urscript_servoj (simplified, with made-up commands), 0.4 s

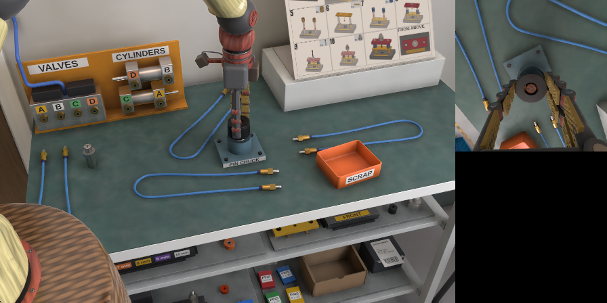R joints 55 47 28 63 1 41 68, 431 -576 942, 1 0 -100, 83 -56 1, 52. Torso joints 405. Camera -434 -155 1651, 70 -32 -64, -44 -90 -3
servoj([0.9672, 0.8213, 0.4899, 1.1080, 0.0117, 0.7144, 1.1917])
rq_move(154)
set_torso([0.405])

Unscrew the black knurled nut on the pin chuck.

servoj([0.9665, 0.8187, 0.4923, 1.1097, 0.0074, 0.7081, 0.2878])
rq_move(173)
